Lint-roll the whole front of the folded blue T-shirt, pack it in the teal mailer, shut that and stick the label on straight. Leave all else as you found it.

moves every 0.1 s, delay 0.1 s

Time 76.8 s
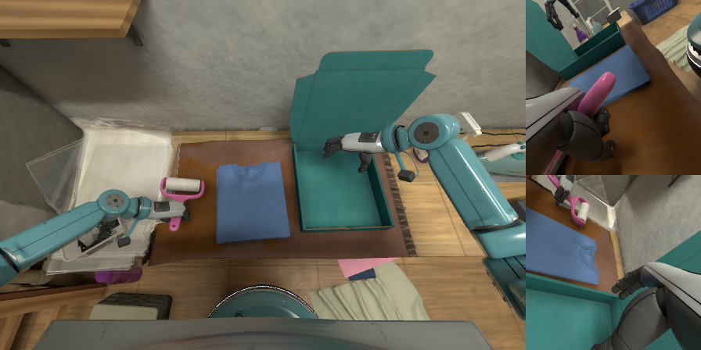C565 R560631323499600500413499550090t515494624i521599625m504599625e606590246 L436673288511599489407507465000t502452619i520458564m505459564e385581238 E500565

Lt495525502m500503498
Lt496523500m500501498
Lt496521498m500499498
Lt496518497m500496499
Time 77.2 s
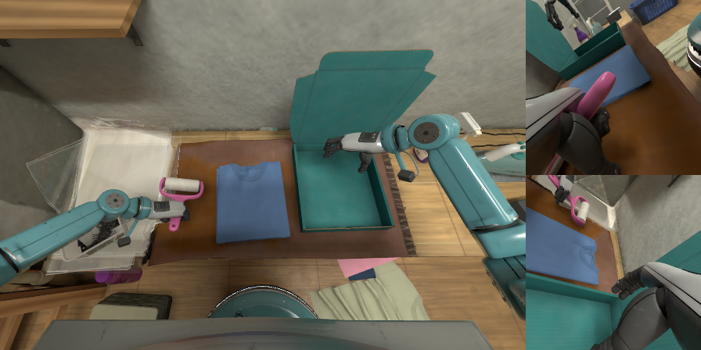C565 R560631323499600500413499550090t515494624i521599625m504599625e606590246 L436673288512599490407507465007t495482622i521458563m505462563e385581238 E500565

Lt498510498i499499500m500495500
Li498499500m500494501
hold
hold
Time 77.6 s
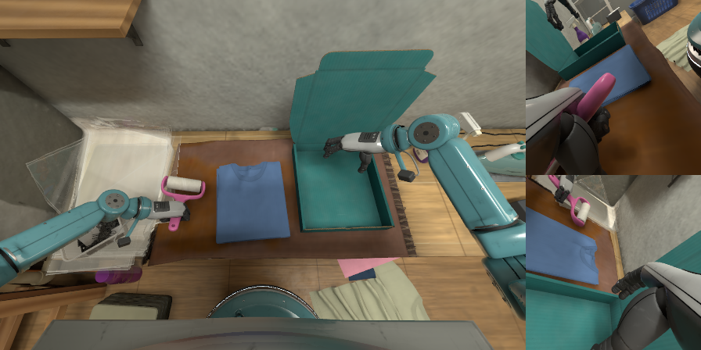C565 R560631322499600500413499550090t515494624i521599625m504599625e606590246 L436673288512599490407507465023t492495620i520458563m505457565e385581238 E500565

hold
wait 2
L500499501
hold
hold
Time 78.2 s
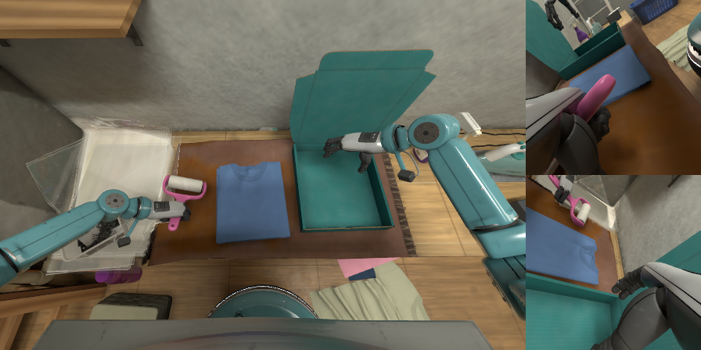C565 R560631323499600500413499550090t515494624i521599625m504599625e606590246 L436673288512599490407507465024t492495620i519457563m505456565e385581238 E500565

hold
Lt495498499i500503504m500500508
Li501502505m500499509
Li502499509m500499509
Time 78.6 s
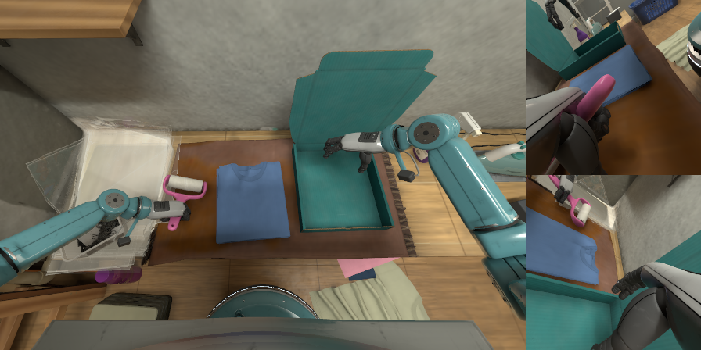C565 R560631323499600500413499550090t515494624i521599625m504599625e606590246 L436673288511599490407507465022t489495619i519459566m505457569e385581238 E500565

Li502498509m500497509
Li501498509m500497509
Li500497509m500496509
Li500496509m500495509
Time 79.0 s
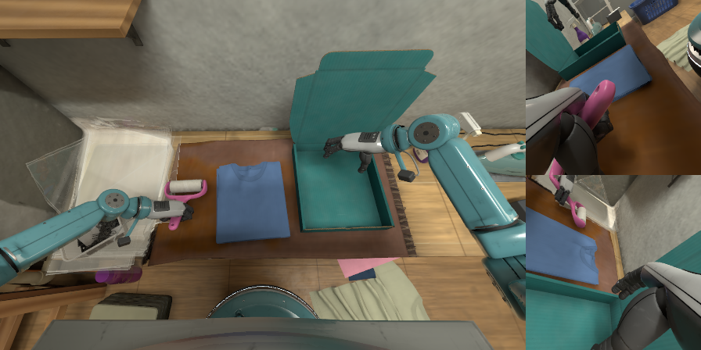C565 R560631323499600500413499550090t515494624i521599625m504599625e606590246 L436673288511599490407507465023t487493619i521458577m505454581e385581238 E500565

Li500495509m500494509
Li501494509m499493509
Li500496508m499492509
Li500498506m499491508
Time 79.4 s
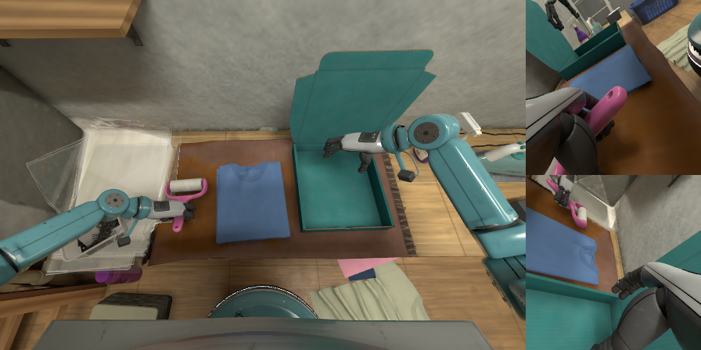C565 R560631323499600500413499550090t515494624i521599625m504599625e606590246 L436673288511599490407507465029t487494619i522453587m505448592e385581238 E500565

Li499499505m500493507
Li500499505m500495506
Li500499505m500498505
Li500499505m500498505
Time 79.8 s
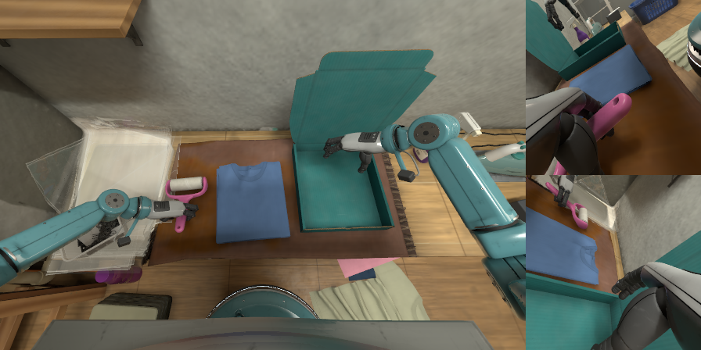C565 R560631323499600500413499550090t515494624i521599625m504599625e606590246 L436673288511599490407507465035t487494619i521450595m504438601e385581238 E500565

Li500499505m500498505
Li500499505m500498505
Li500498505m500498505
Li500498505m500498505
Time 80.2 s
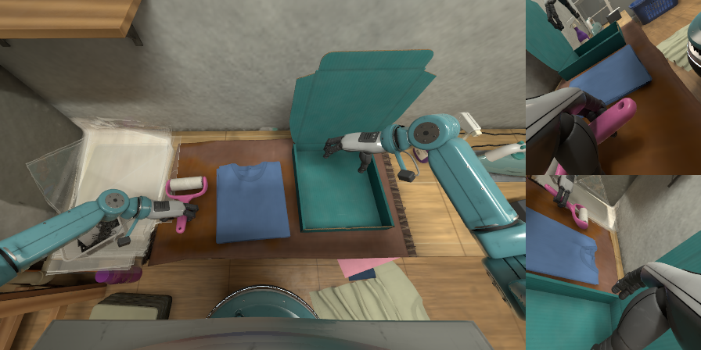C565 R560631323499600500413499550090t515494624i521599625m504599625e606590246 L436673288511599490407507465036t487493619i521448603m504435609e385581238 E500565

Lt500501500i500498505m500497505
Lt500502500i500498505m500497505
Lt499502500i501497505m500496505
Li501497504m500496504
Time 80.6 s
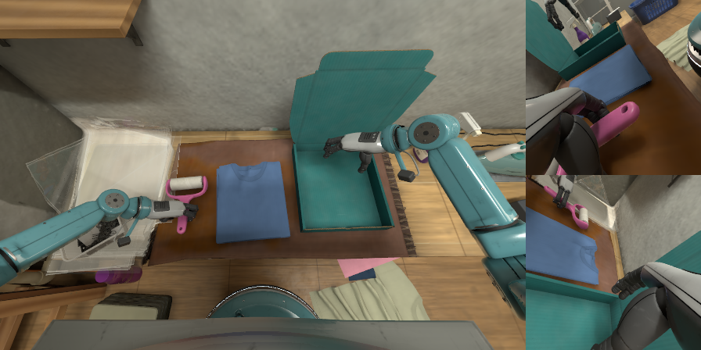C565 R560631323499600500413499550090t515494624i521599625m504599625e606590246 L436673288511599490407507465040t487494619i521446609m504432615e385581238 E500565

Li501497504m500496504
Lt500501500i500497504m500496504
Li500497504m500496504
Li500496504m500498502
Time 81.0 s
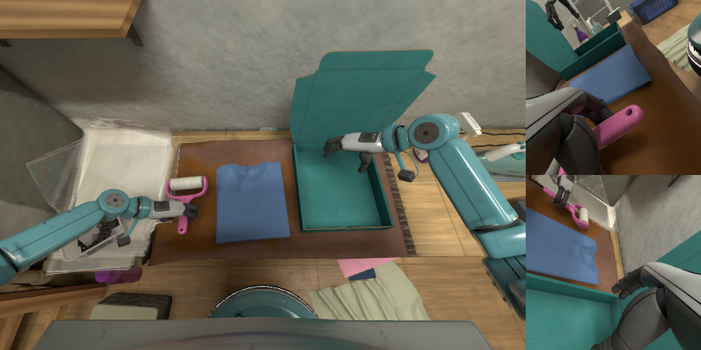C565 R560631323499600500413499550090t515494624i521599625m504599625e606590246 L436673288511599490407507465047t486496619i522441615m504426621e385581238 E500565

Li500496504
Li500496503
Li500496503
Li501495503
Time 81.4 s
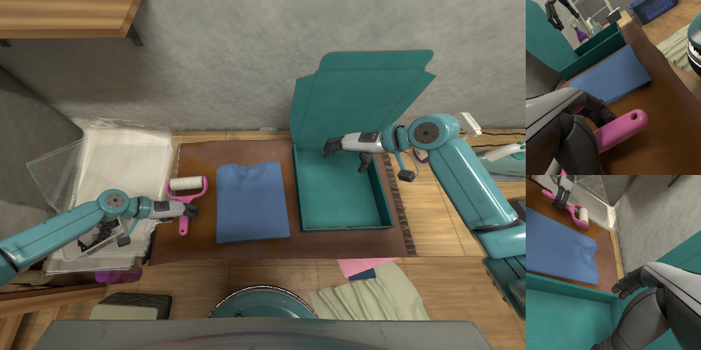C565 R560631323499600500413499550090t515494624i521599625m504599625e606590246 L436673288511599490407507465051t486496619i522436620m504425623e385581238 E500565

Li501496503
Lt500499500i501495503
Lt501497500i500495502
R499500500 Lt516496504i498482502m500488503
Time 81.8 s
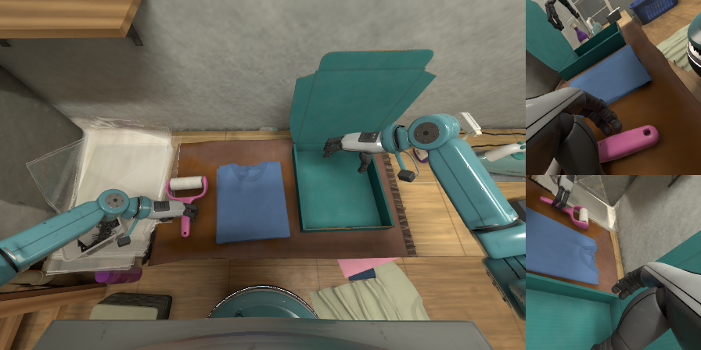C565 R560631323499600500413499550090t515494624i521599625m504599625e606590246 L436672288511599490407507465054t486496619i524430624m504425623e385581238 E500565

R493501502500503500500 L501493500t528504505i498478501m500482502
R484503505500507500500 L501483500501498501500t524510504i498477500m500479501
R472507509500512500500 L501471501501495503500t514511502i499486500m500486500
R462510512500516500500 L503463504501493503500
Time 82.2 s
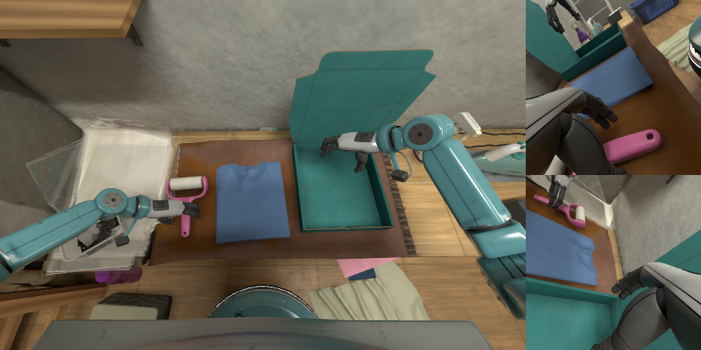C565 R555632324500600500417499556090t515494624i521599625m504599625e601592247 L436668288510599491407506463081t512501624i521405626m504405625e381576237 E500565

R460513513499517499500 L509468513501488503500i500498500
R463516512499515499500 L516481523500482503500
R465519511499514499500 L523492532499477503500
R466521511499514499500 L528500539499474503500
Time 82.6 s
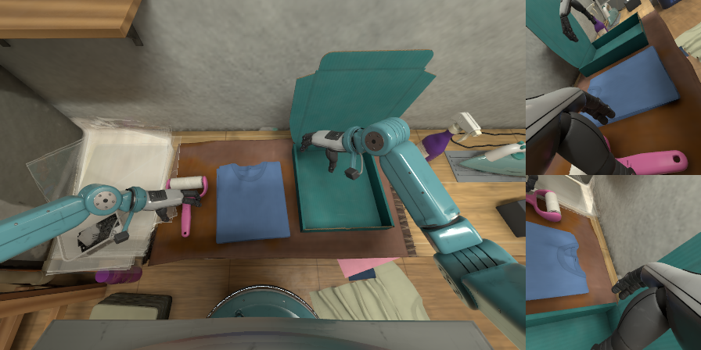C565 R539639329500600498432501574090t515494624i521599625m504599625e587599251 L441656296507600493417502444090t515506625i521401626m504401625e380574240 E500565

R467522511499513500500 L529503543499473503500
R467522510499513500500 L529504543499473504500
R467522510499514499500e471501511 L529504543499472504500
R467522510499513499500e478496517 L529504542499472504500
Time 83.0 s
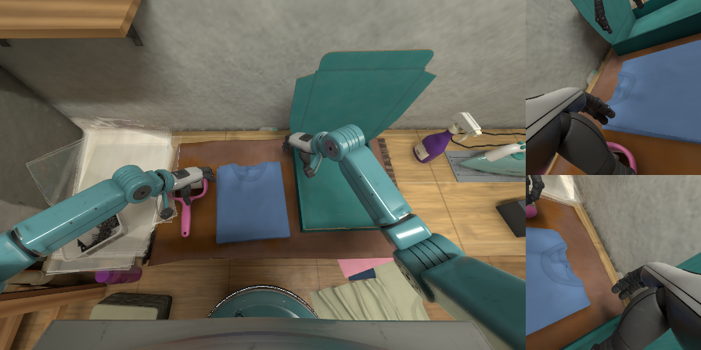C565 R524648334500600496449504586090t515494624i521599625m504599625e572601254 L454657314504600493444497417090t515506625i521401626m504401625e396589245 E500565

R468522511499513499500e478494519 L528504541499473504500
R470521510499513499500e473494516 L527504539499475504500
R476516508499510500500 L521504531499480503500
R483510505500506500500 L515503521500486503500
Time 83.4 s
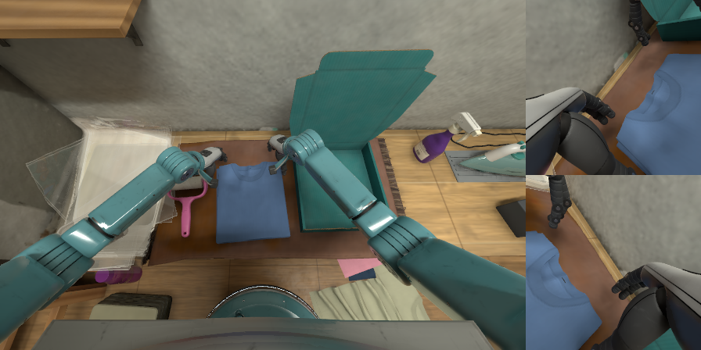C565 R511657338501600493466506594090t515494624i521599625m504599625e561599261 L466659331502600493480493402090t515506625i521401626m504401625e418598254 E500565

R491505502500503500500 L508502511500493502500
hold
hold
hold
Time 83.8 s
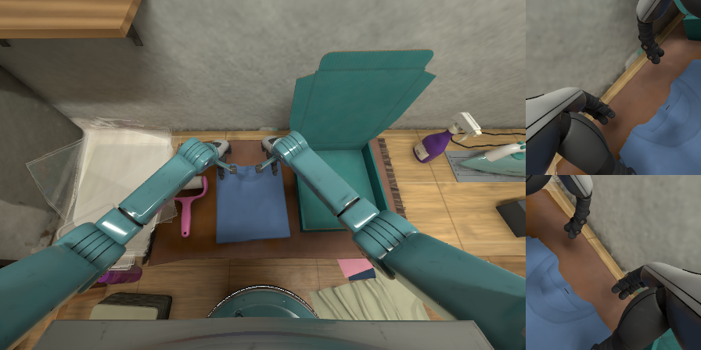C565 R507659339501600493470507595090t515494624i521599625m504599625e558598262 L468659335501600492489493401090t515506625i521401626m504401625e423599256 E500565

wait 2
R501509500 L500509499
R502518499499501500500 L500518499
R503524499 L501524499499501500500
R503525499500501500500 L500526498
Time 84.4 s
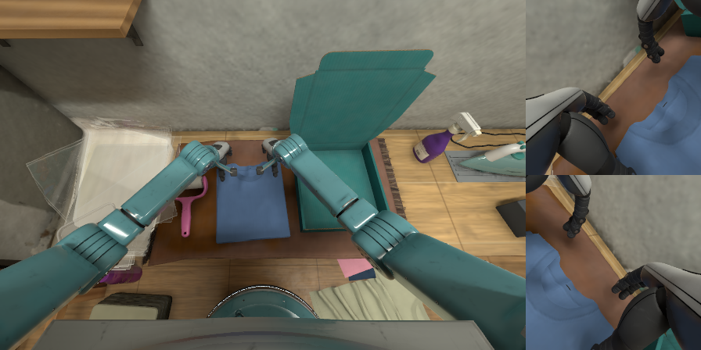C565 R508664339501600492471508595090t515494624i521599625m504599625e557598262 L468664335501600492488492401090t515506625i521401626m504401625e425599256 E500565

R503524499500501500500 L501524498500501500500
R503521499499501500500e496496506 L500521499500501500500
R501512499e499497505 L500512500
R500504500
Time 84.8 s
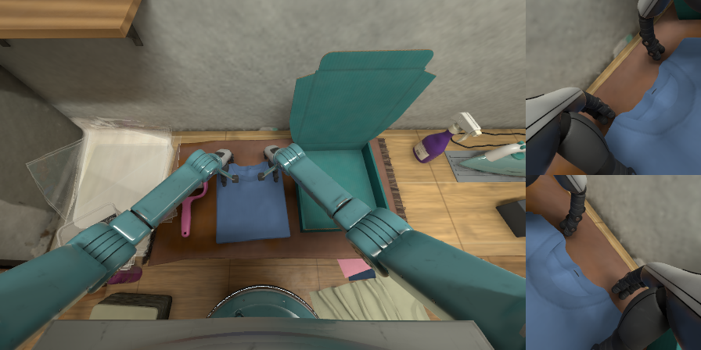C565 R509673338501600491472508596090t515494624i521599625m504599625e555597263 L468673335501600491487491401090t515506625i521401626m504401625e428600256 E500565

R501503499 L500503498499500500500
hold
Lm500499501
hold
Rm500501501
Rm500502501 Lm501498501
R501504499
L500504499
hold
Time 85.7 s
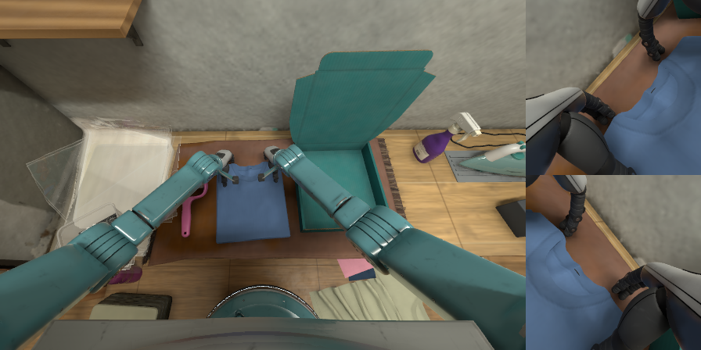C565 R509674339500600493472507596089t515494624i521599625m504598625e555597264 L469674335501600493487493401090t515506625i521401626m504402626e428600257 E500565

Rm500503500
hold
R501504498 Lm501497500
Rm500504500
Rt500503500i500497500m500498500 Lt500498500i500502500m501501500
Rt500506500i500495500m500495500 Lt500496500i500505500m500505500
Ri500495500
Rt500505500i500495500m500494501 Lt500497500i500504500m500506501
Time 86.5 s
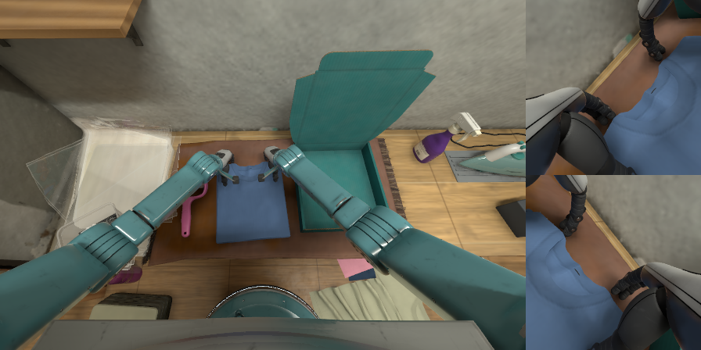C565 R509674339500600493472507596082t515500624i521594625m504598624e555597264 L469674335501600493487493401083t515502625i521405626m504403625e428600257 E500565

Rt500505500i500495500m500494501 Lt500497500i500504500m500506501
Rt500505500i500495500m500494501 Lt500497500i500504500
Rt500505500i500495500 L499504497t500497500i500504500
Rt500505500i500495500m500494500 Lt500497500i500504500m501505500
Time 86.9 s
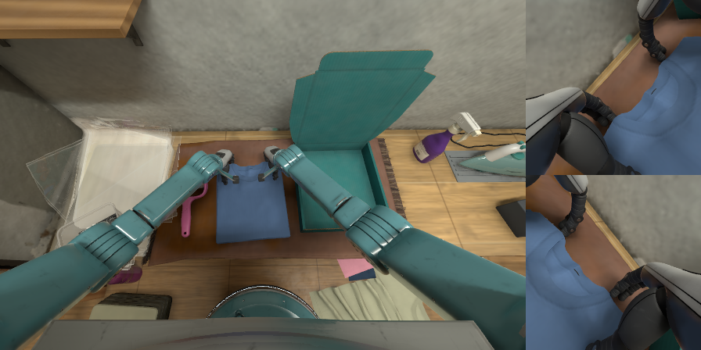C565 R509674339500600493472507596073t515504624i521589625m504596625e555597264 L469674335501600493487493401077t515499625i521409626m503404625e428600257 E500565

Rt500505500i500495500 Lt500497500i500504500
R501504498t500505500i500495500m500495500 Lt500497500i500504500m500505500
R501504498t500505500i500495500m500494501 Lt500497500i500504500m500506501
Ri500495500 Lt500497500i500504500
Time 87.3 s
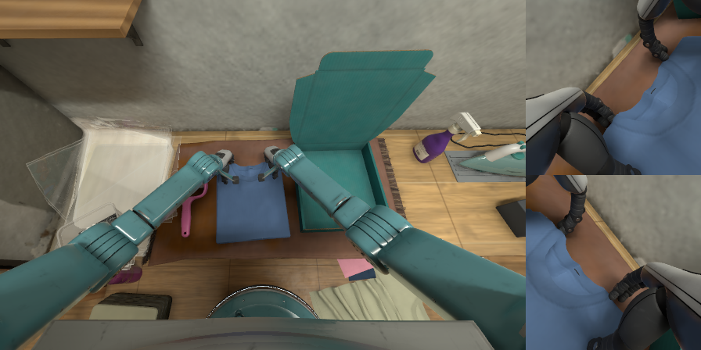C565 R509674339500600493472507596063t515509624i521583625m504592624e555597264 L469674335501600493487493401071t515496625i521414626m504406625e428600257 E500565

R501505497t500504500i500495500 L499504498t500497500i500505500m500506501
Rt500504500i500495500m500495500 L499505498t500497500i500505500m500505500
R501505497t500504500i500495500m500495500 Lt500497500i500505500m500505500
Rt500504500i500495500 Lt500497500i500505500m500505500
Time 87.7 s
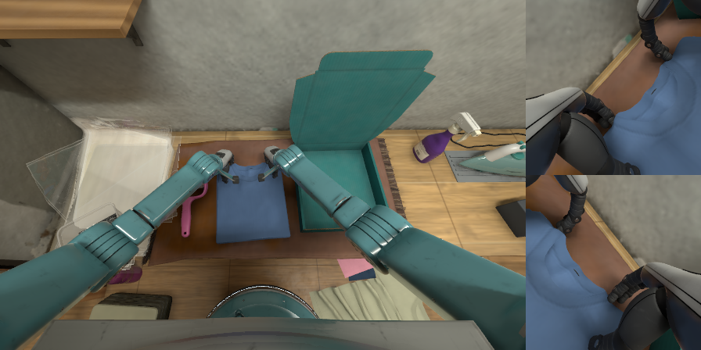C565 R509674339500600493472507596056t515512624i521577625m504590625e554597264 L469674335501600493487493401064t515493625i521420626m504409625e428600257 E500565

Rt500504500i500495500m500495501 Lt500497500i500505500m500505501
Rt500504500i500495500m500495501 L499505497t500496500i500505500
Rt500504500i500495500 Li500506500m500505501
Rt500504500i500495500m500495500 Lt500496500i500506500m500505500
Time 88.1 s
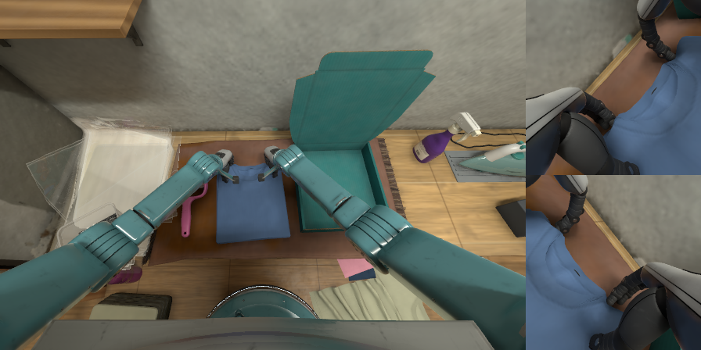C565 R509674339500600493472507596050t515514624i521571625m504587625e554597264 L469674335501600493487493401057t515491625i521426626m504411625e428600257 E500565

Rt500504500i500495500m500495500 Lt500496500i500506500
Rt500505500i500494500 Li500506500m500505500
Ri500494500m500495501 Lt500496500i500506500m500505501
Rt500505500i500494500 Lt500495500i500506500
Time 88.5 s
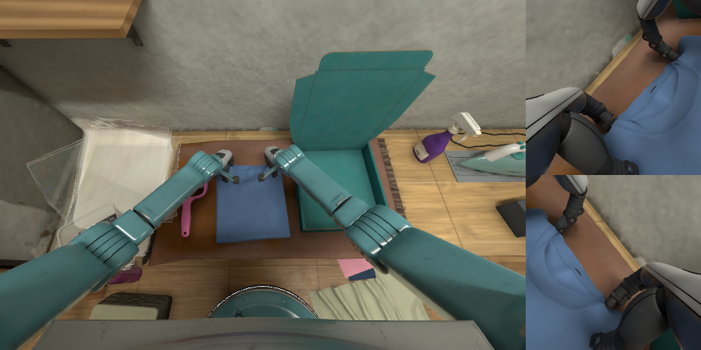C565 R509674339500600492472507596044t515516625i521565626m504583625e554597264 L469674335501600493487493401050t515489625i521434626m504414625e428600257 E500565

Rt500505500i500493500m500495501 Li500507500m500505501
Rt500506499i500493499m500495500 Lt500495499i500507499
Rt500506500i500492499m500495500 Lt500495499i500507499m500505500
Rt500506500i500492499m500495500 Lt500494500i500507500m500505500
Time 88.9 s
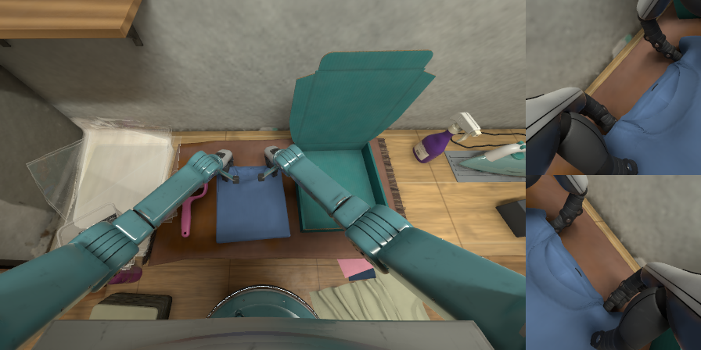C565 R509674339500600492472507596036t515518625i521559626m504579625e554597264 L469674335501600493487493401042t515485624i521441625m504416625e428600257 E500565

Rt500501500m500495500 Lt500495500i500505500
R501505498i500492499m500495500 L499504497t500495500i500506499m500505500
Ri500492499m500495500 Lt500494500i500502499m500505500
Ri500497499m500495500 Lt500494500m500505500
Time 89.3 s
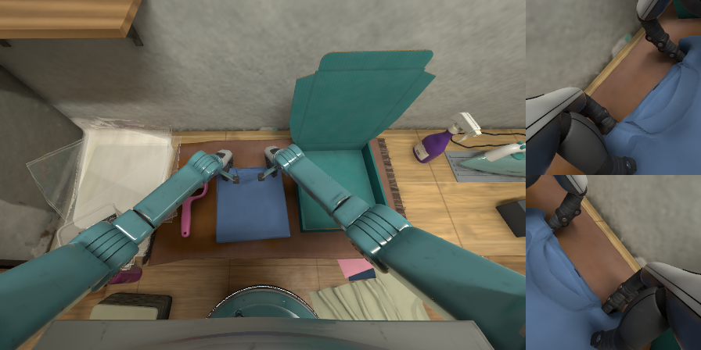C565 R509674339500600492472508596032t515517625i522554627m504573625e554596265 L469674335501600492487492401035t515483625i521446626m504422625e428600257 E500565

Rm500495500 Lt500493500
Rm500495500 Lt500498500m500504501
Ri500501499m500495500 Lm500504501
Rm500495500 Lm500505500
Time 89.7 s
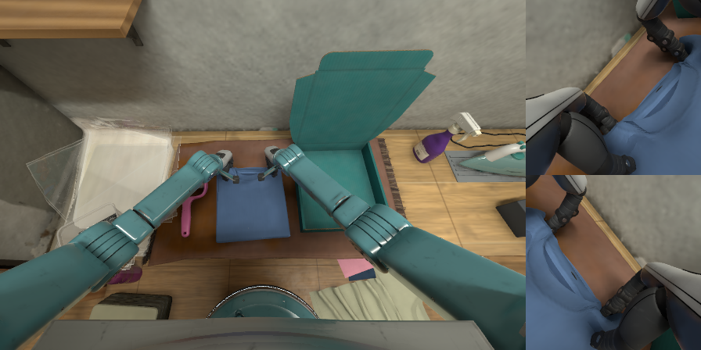C565 R509674339500600492472508596027t515517625i521551626m504567625e554596265 L469674335501600491487492401032t515483625i521444626m504427625e428600257 E500565

Ri500502500m500495500 Lm500505500
Ri500502500m500495500 Lm500505500
Ri500502500m500495500 Lm500505500
Ri500502500m500495500 Lm500505500
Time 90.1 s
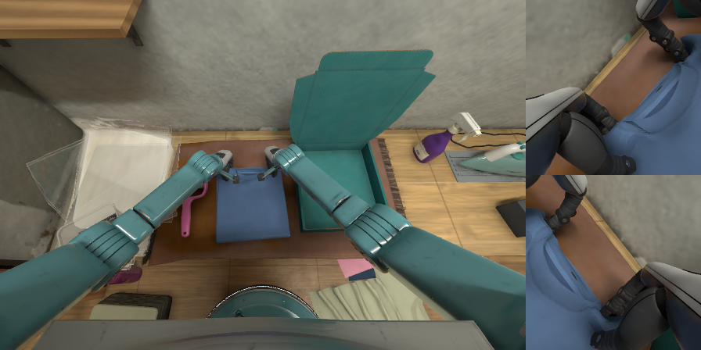C565 R509674339500600492472508596024t515517625i521551626m504561626e554596265 L469674335501600491487491401029t515483625i521445625m504433625e428600257 E500565

Ri500502500m500495500 Lm500505500
Ri500502500m500494500 L498505498m500505500
Ri500502500m500494500 Lm500506500
Ri500502500m500493499 L498504498m500506500
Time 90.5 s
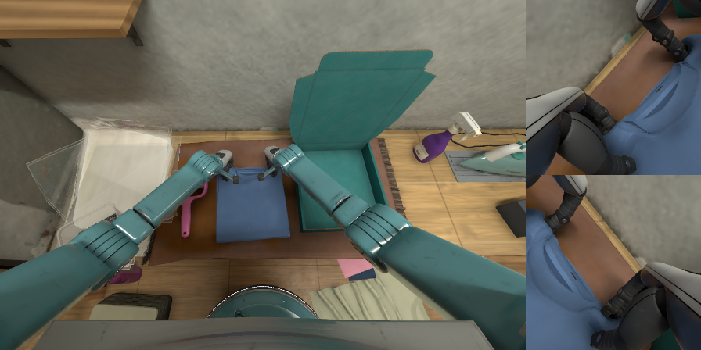C565 R509674339500600492472508596022t515517625i521551626m504557626e554596265 L469674335501600491487492401027t515483625i521445625m504438626e428600257 E500565

Rm500493499 Lm500506499
Rm500493499 Lm500507499
Rt500507499i501502500m500498499 Lm500506499
Rt501520497i499490497m500495497 L499505499m500506499
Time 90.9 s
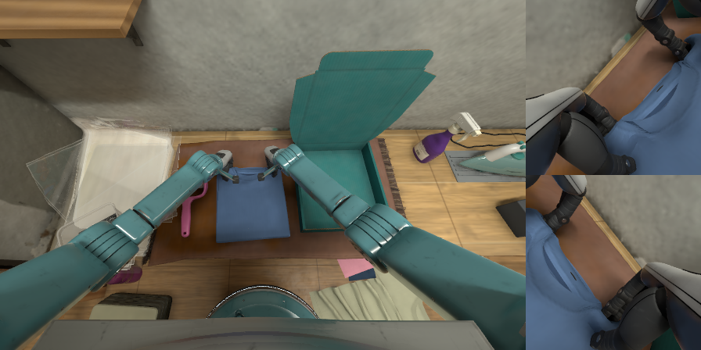C565 R509674339500600492472508596019t515517625i521549625m504552626e554596265 L469674335501600491487491401023t515483625i521445625m504444626e428600257 E500565

Rt503533492i498482492m501491495 Lm500506499
Rt504540486i497477488m501487493 Lm500506499
Rt504535487m501489494 L498504498m501506499
Rt504534486m500489494 Lt500492499m501501499
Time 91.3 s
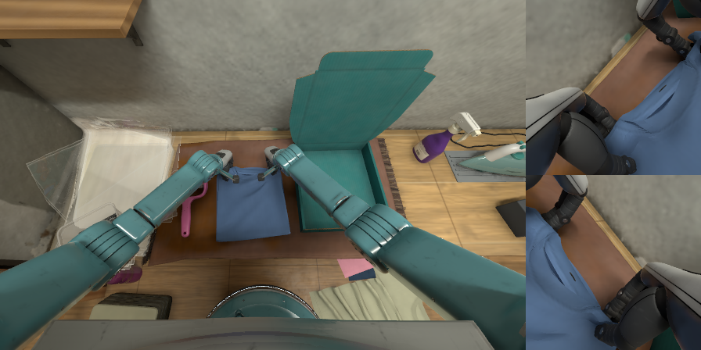C565 R509674339500600492472508596003t515527624i521543623m504547623e554597265 L469674335501600491487491401021t515483625i521446625m504450626e428600257 E500565

Rt504535486m501490495 Lt501479496i499508497m501504497
Rt504536486m501489495 Lt503467491i499516493m500508495
Lt504461487i498520490m501511494
Rt504537485 L499504499i498516492m501510496
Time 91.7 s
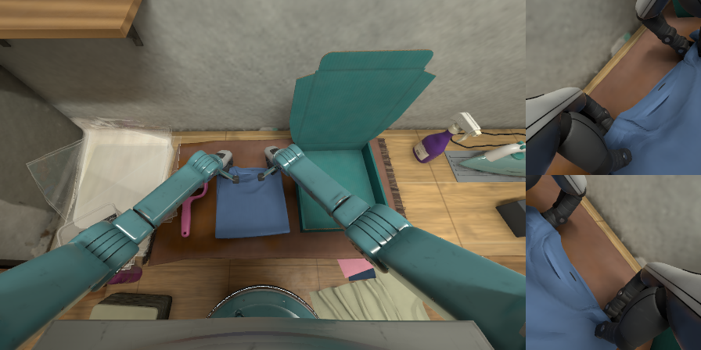C565 R509674339500600492472508596002t515528624i521543623m504546624e554596265 L469674335501600491487491401004t516471623i522453623m504452623e428600257 E500565

Lt503469487m500510495
Lt503468487i497516492m498511495
Lt503467486i498518491m500512494
Li497519491m500512494
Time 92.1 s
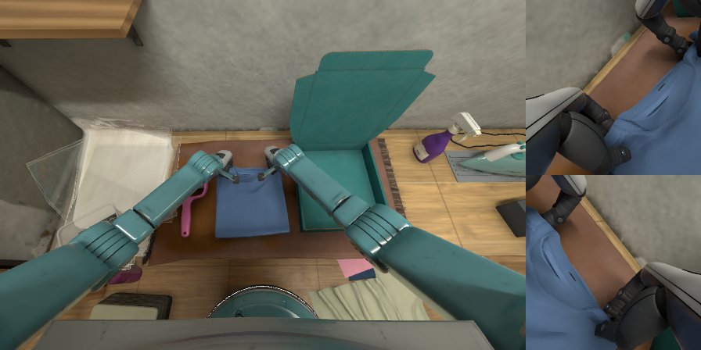C565 R509674339500600492472508596001t516528624i521543623m505546624e554596265 L469674335501600491487491401003t516471623i521453623m506453624e428600257 E500565

Lt504466486i497519490
Lt504465486i498520490
Lt504464485i497520489
hold
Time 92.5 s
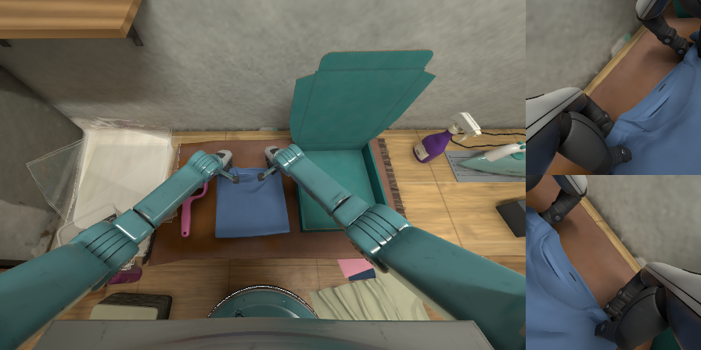C565 R509674339500600492472508596001t516528624i521543623m505546625e554596265 L469674335501600491487492401002t516471624i521455624m504454624e428600257 E500565

Lt504463484i497520488
hold
R501504498 L498503498
R501496497 L499495497
R501485496 L499484497
R501473495499501500500 L500472498
